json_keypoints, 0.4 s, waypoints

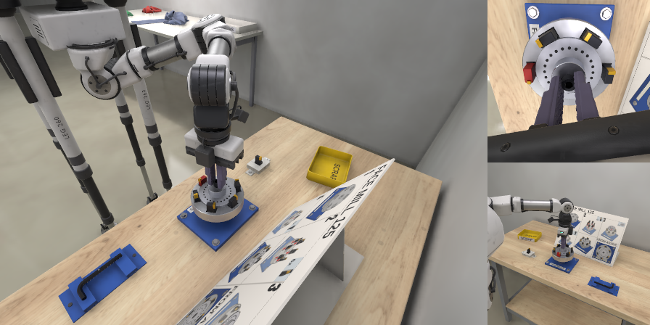R 748 5 944, 0 0 -100, 95 30 0, 15. Base. Camera 1058 -244 1329, -52 57 -64, 72 69 2
{"arm": {"points": [748.0, 4.5, 1063.6, 731.3, -0.6, 943.6, 764.3, 9.8, 943.6]}, "base": [0.0, 0.0, 0.000]}

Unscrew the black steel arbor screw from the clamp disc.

{"arm": {"points": [748.1, 4.6, 1064.4, 724.2, -2.8, 944.4, 771.5, 12.1, 944.4]}, "base": [-0.1, 0.0, 0.000]}
